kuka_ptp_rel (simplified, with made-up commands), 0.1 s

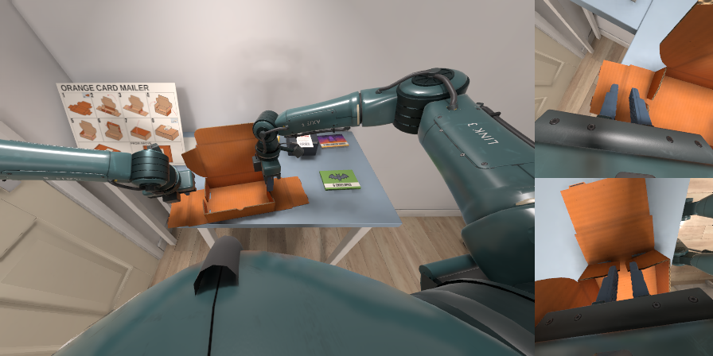R joints 93 23 -112 88 -83 72 -28, 469 -94 61, -7 -1 -100, -100 -1 7, 21. L joints 105 37 -127 117 -121 62 -86, 473 174 83, 43 8 -90, 7 -100 -6, 20. Torso joints 439. Base. Head -11 49. Camera 104 -15 515, 65 -13 -75, -20 -98 0

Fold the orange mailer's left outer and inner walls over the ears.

R: PTP_REL {A1 -0.07, A2 0.00, A3 -0.03, A4 -0.05, A5 -0.05, A6 -0.08, A7 -0.03}
R: GRIP(23.2)
L: PTP_REL {A1 0.11, A2 1.71, A3 0.51, A4 -2.14, A5 5.85, A6 -0.28, A7 -6.77}
